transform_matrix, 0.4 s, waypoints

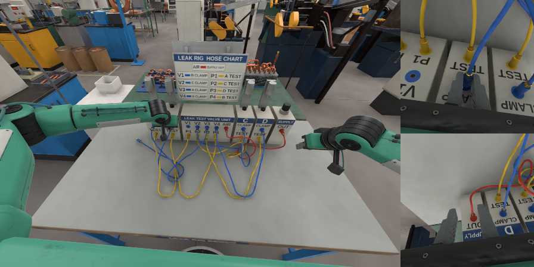R 530 -379 1014, 51 0 -86, -1 100 0, 34. L 682 199 940, 49 0 -87, 0 100 0, 14. Base. Camera 134 5 1461, 70 5 -71, 7 -100 0
right matrix: -0.863 -0.006 0.506 0.530 -0.005 1.000 0.003 -0.379 -0.506 0.000 -0.863 1.014; gripper: 0.034
left matrix: -0.872 -0.004 0.490 0.682 -0.005 1.000 0.000 0.199 -0.490 -0.002 -0.872 0.940; gripper: 0.014
base: 0.000 0.000 0.000

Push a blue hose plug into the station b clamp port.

right matrix: -0.863 -0.006 0.505 0.532 -0.005 1.000 0.003 -0.379 -0.505 0.000 -0.863 1.014
left matrix: -0.866 -0.006 0.499 0.685 -0.007 1.000 0.000 0.199 -0.499 -0.003 -0.866 0.940; gripper: 0.000
